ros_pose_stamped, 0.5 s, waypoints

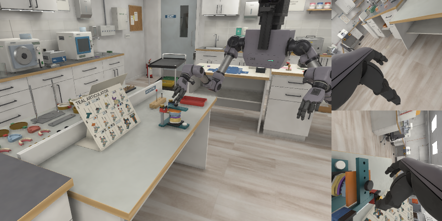R 643 -336 197, 49 -41 -77, 66 75 3, 79, tips 15 2 124, 25 96 126, 5 96 125, -11 40 66, -27 38 59. L 469 360 214, 0 0 -100, -98 17 0, 96, tips 15 10 124, 26 -103 125, 5 -104 125, -11 -40 66, -27 -37 59. Base. Camera 1729 465 650, -72 -58 -37, -63 78 0
right_pose: {position: {x: 0.6435, y: -0.3359, z: 0.1968}, orientation: {x: 0.339, y: 0.878, z: -0.108, w: 0.320}}
right_gripper: {position: 0.0794}
right_thumb: {thumb_x: 0.0147, thumb_y: 0.0020, thumb_z: 0.1242}
right_index: {index_x: 0.0250, index_y: 0.0961, index_z: 0.1256}
right_middle: {middle_x: 0.0050, middle_y: 0.0965, middle_z: 0.1253}
right_ring: {ring_x: -0.0113, ring_y: 0.0402, ring_z: 0.0661}
right_little: {little_x: -0.0271, little_y: 0.0377, little_z: 0.0592}
left_pose: {position: {x: 0.4692, y: 0.3605, z: 0.2138}, orientation: {x: -0.642, y: 0.766, z: -0.002, w: 0.001}}
left_gripper: {position: 0.0960}
left_thumb: {thumb_x: 0.0148, thumb_y: 0.0100, thumb_z: 0.1237}
left_index: {index_x: 0.0257, index_y: -0.1033, index_z: 0.1248}
left_middle: {middle_x: 0.0050, middle_y: -0.1040, middle_z: 0.1254}
left_ring: {ring_x: -0.0113, ring_y: -0.0400, ring_z: 0.0657}
left_little: {little_x: -0.0270, little_y: -0.0374, little_z: 0.0594}
base: {forward: 0.0000, left: 0.0000, turn_left: 0.000}

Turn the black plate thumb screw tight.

right_pose: {position: {x: 0.6463, y: -0.3365, z: 0.1979}, orientation: {x: 0.170, y: 0.981, z: -0.052, w: 0.080}}
right_gripper: {position: 0.0473}
right_thumb: {thumb_x: 0.0147, thumb_y: 0.0158, thumb_z: 0.1243}
right_index: {index_x: 0.0231, index_y: 0.0758, index_z: 0.1256}
right_middle: {middle_x: 0.0050, middle_y: 0.0752, middle_z: 0.1253}
right_ring: {ring_x: -0.0114, ring_y: 0.0402, ring_z: 0.0656}
right_little: {little_x: -0.0274, little_y: 0.0381, little_z: 0.0596}
left_pose: {position: {x: 0.4695, y: 0.3601, z: 0.2139}, orientation: {x: -0.636, y: 0.772, z: -0.002, w: 0.002}}
left_thumb: {thumb_x: 0.0149, thumb_y: 0.0102, thumb_z: 0.1238}
left_index: {index_x: 0.0258, index_y: -0.1033, index_z: 0.1248}
left_middle: {middle_x: 0.0050, middle_y: -0.1045, middle_z: 0.1254}
left_ring: {ring_x: -0.0114, ring_y: -0.0400, ring_z: 0.0658}
left_little: {little_x: -0.0274, little_y: -0.0378, little_z: 0.0590}
